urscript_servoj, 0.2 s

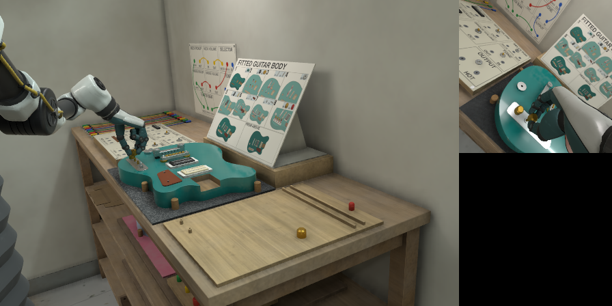R joints 45 -9 42 -39 -68 64, 648 -211 931, 0 0 -100, 65 -76 0, 9, tips 15 34 124, 24 59 125, 6 59 125, -11 43 56, -22 42 51. Torso joints 457. Base. Camera -529 -570 1272, 95 6 -30, 4 -100 -7
servoj([0.7791, -0.1626, 0.7410, -0.6858, -1.1931, 1.1089])
rq_move(230)
set_thumb([0.015, 0.034, 0.124])
set_index([0.024, 0.059, 0.125])
set_middle([0.006, 0.059, 0.125])
set_ring([-0.011, 0.043, 0.056])
set_little([-0.022, 0.042, 0.051])
set_torso([0.457])
set_base([0.000, 0.000, 0.0000])

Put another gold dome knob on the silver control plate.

servoj([0.7732, -0.1612, 0.7457, -0.6854, -1.1909, 1.1082])
rq_move(255)
set_thumb([0.015, 0.050, 0.119])
set_index([0.022, 0.051, 0.122])
set_middle([0.005, 0.050, 0.122])
set_ring([-0.011, 0.042, 0.056])
set_base([0.000, 0.000, -0.0001])
